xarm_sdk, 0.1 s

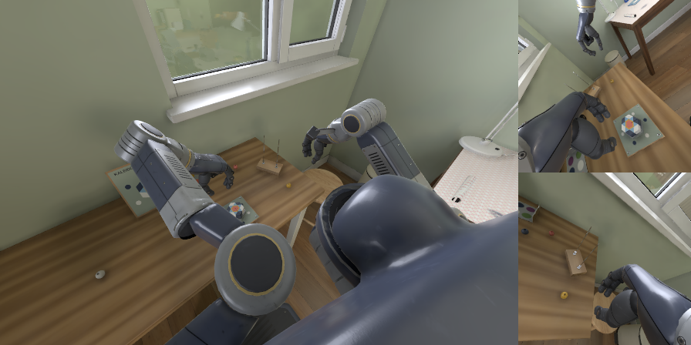R 347 -480 923, 0 0 -100, 94 -35 0, 23, tips 15 28 125, 24 66 125, 7 66 125, -10 40 66, -21 39 59. L 425 -157 920, -1 -2 -100, 2 100 -2, 36, tips 15 -21 124, 24 -72 126, 6 -72 126, -10 -41 66, -21 -39 60. Base. Camera 95 -52 1326, 55 -42 -72, -61 -79 0
right.set_servo_cartesian([346.7, -480.0, 923.0, 179.9, 0.0, 69.8])
right.set_gripper_position(207)
right.move_thumb(14.6, 27.9, 124.7)
right.move_index(23.7, 66.2, 125.2)
right.move_middle(6.6, 66.3, 125.4)
right.move_ring(-9.5, 40.2, 65.7)
right.move_little(-21.1, 39.1, 59.2)
left.set_servo_cartesian([424.8, -157.3, 920.4, -178.8, -0.6, 178.9])
left.set_gripper_position(317)
left.move_thumb(15.0, -21.2, 124.2)
left.move_index(23.8, -72.0, 125.7)
left.move_middle(5.8, -71.9, 125.8)
left.move_ring(-9.6, -40.5, 65.8)
left.move_little(-21.3, -39.2, 59.7)
base.move(0.0, 0.0, 0.0)

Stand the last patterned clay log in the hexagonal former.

right.set_servo_cartesian([346.6, -480.4, 922.7, 179.9, 0.0, 69.8])
right.move_thumb(14.7, 27.1, 124.7)
right.move_index(23.6, 66.0, 125.1)
right.move_middle(6.6, 66.4, 125.4)
right.move_ring(-9.6, 40.1, 65.7)
right.move_little(-21.0, 39.7, 58.6)
left.set_servo_cartesian([424.7, -150.6, 926.2, -179.1, -0.9, 178.8])
left.set_gripper_position(318)
left.move_thumb(14.9, -21.4, 124.2)
left.move_index(23.8, -72.1, 125.7)
left.move_middle(5.8, -72.0, 125.8)
left.move_ring(-9.6, -40.6, 65.5)
left.move_little(-21.3, -39.3, 59.0)
